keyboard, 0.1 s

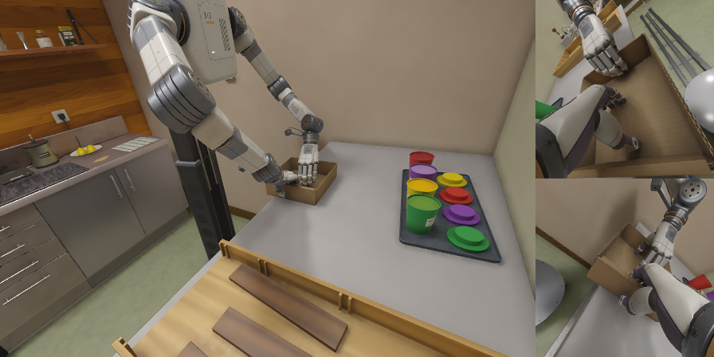R 1 491 762, 6 99 11, 51 -13 85, 4, tips 17 46 122, 21 64 125, 4 65 124, -12 64 121, -27 66 109. L 97 496 883, 1 100 -1, 34 0 94, 78, tips 16 1 125, 21 -92 125, 4 -92 124, -13 -94 121, -27 -94 107. Base. Camera 512, -6 48 88, 99 13 0

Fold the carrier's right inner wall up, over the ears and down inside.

R> x4 L> r12 s3 x1 little 0 0 -1
